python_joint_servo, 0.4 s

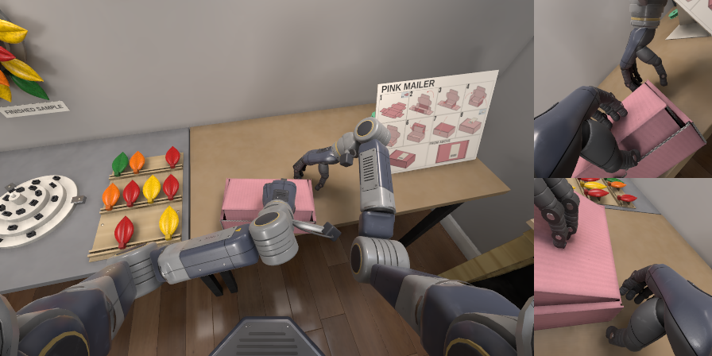R joints 5 41 2 63 39 -98 -54, 542 -129 850, -24 14 -96, 50 86 0, 50, tips 15 14 124, 21 79 125, 4 79 125, -12 80 122, -28 82 109. L joints 11 35 -81 110 -13 -93 64, 423 -48 906, 26 -3 -96, -95 14 -27, 54, tips 15 -13 125, 21 -80 126, 4 -82 126, -13 -74 122, -28 -76 109. Torso joints 577. Base. Head 0 52. Camera 109 0 1431, 61 0 -79, 0 -100 0
right.servo_j([0.094, 0.708, 0.036, 1.099, 0.679, -1.719, -0.937])
right.gripper.move(0.050)
right.move_thumb(0.015, 0.014, 0.124)
right.move_index(0.021, 0.079, 0.125)
right.move_middle(0.004, 0.079, 0.125)
right.move_ring(-0.012, 0.080, 0.122)
right.move_little(-0.028, 0.082, 0.109)
left.servo_j([0.190, 0.615, -1.413, 1.928, -0.222, -1.621, 1.122])
left.gripper.move(0.054)
left.move_thumb(0.015, -0.013, 0.125)
left.move_index(0.021, -0.080, 0.126)
left.move_middle(0.004, -0.082, 0.126)
left.move_ring(-0.013, -0.074, 0.122)
left.move_little(-0.028, -0.076, 0.109)
torso.move(0.577)
base.move(0.000, 0.000, 0.000)
head.move(0.001, 0.909)

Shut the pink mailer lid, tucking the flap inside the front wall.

right.servo_j([0.094, 0.708, 0.036, 1.097, 0.679, -1.717, -0.938])
right.move_middle(0.004, 0.080, 0.125)
right.move_ring(-0.012, 0.079, 0.122)
left.servo_j([0.103, 0.683, -1.230, 1.844, 0.076, -1.711, 1.055])
left.gripper.move(0.040)
left.move_thumb(0.015, -0.022, 0.124)
left.move_index(0.021, -0.075, 0.125)
left.move_middle(0.004, -0.076, 0.125)
left.move_ring(-0.013, -0.073, 0.122)
